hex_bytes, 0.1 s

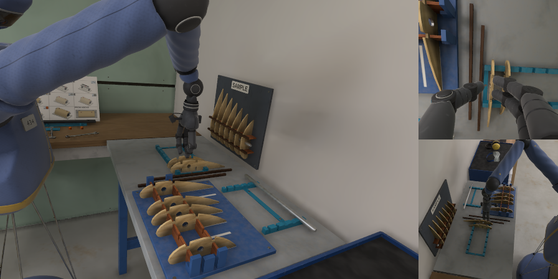R -54 390 976, -3 100 3, -45 -4 89, 16, tips 0 -20 176, 15 18 178, -15 18 178. Base. Camera 497, 4 32 95, 99 -11 0

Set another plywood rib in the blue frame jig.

7AD8B882F800800800E59800800800800800800800800800800800800
